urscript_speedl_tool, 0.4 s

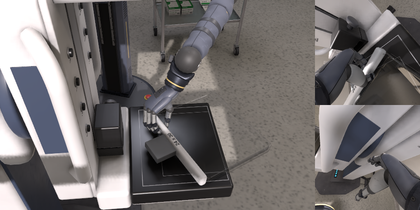R -310 412 822, 0 100 0, -27 0 -96, 96, tips 15 -12 123, 21 106 124, 4 106 125, -13 107 122, -28 104 102. L 8 683 632, 14 95 -27, 96 -7 26, 19, tips 19 -29 124, 19 -64 126, 5 -61 125, -12 -56 120, -28 -59 109. Camera 723, 0 68 73, 100 0 0

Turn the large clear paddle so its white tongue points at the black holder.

speedl(in_tool([0.000, 0.000, 0.000, 0.00, 0.00, 0.00]), a=5) # right
rq_move(0) # right
set_thumb([0.000, 0.000, 0.000]) # right
set_index([0.000, 0.000, 0.000]) # right
set_middle([0.000, 0.000, 0.000]) # right
set_ring([0.000, 0.000, 0.000]) # right
set_little([0.000, 0.000, 0.000]) # right
speedl(in_tool([0.066, 0.036, -0.017, 0.21, -0.05, 0.64]), a=5) # left
rq_move(245) # left
set_thumb([0.000, 0.000, 0.000]) # left
set_index([0.000, 0.000, 0.000]) # left
set_middle([0.000, 0.000, 0.000]) # left
set_ring([0.000, 0.000, 0.000]) # left
set_little([0.000, 0.000, 0.000]) # left
